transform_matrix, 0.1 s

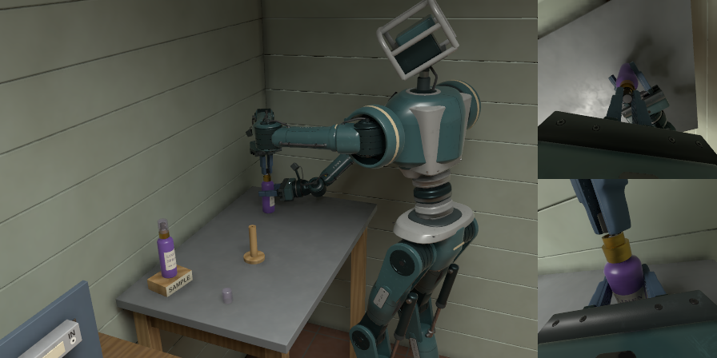R 582 184 87, 81 57 -12, 58 -82 0, 47. L 568 174 170, 0 0 -100, -19 -98 0, 16. Base. Camera -864 1389 900, 70 -60 -38, -66 -75 -5
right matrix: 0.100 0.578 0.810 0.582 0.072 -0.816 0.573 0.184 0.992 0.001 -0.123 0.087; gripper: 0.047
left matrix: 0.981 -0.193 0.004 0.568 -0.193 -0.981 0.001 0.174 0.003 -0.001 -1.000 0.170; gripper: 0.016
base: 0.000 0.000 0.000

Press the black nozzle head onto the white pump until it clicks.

right matrix: 0.099 0.576 0.811 0.582 0.073 -0.817 0.571 0.184 0.992 0.003 -0.123 0.087; gripper: 0.040
left matrix: 0.981 -0.193 0.003 0.568 -0.193 -0.981 0.001 0.174 0.003 -0.001 -1.000 0.174; gripper: 0.008
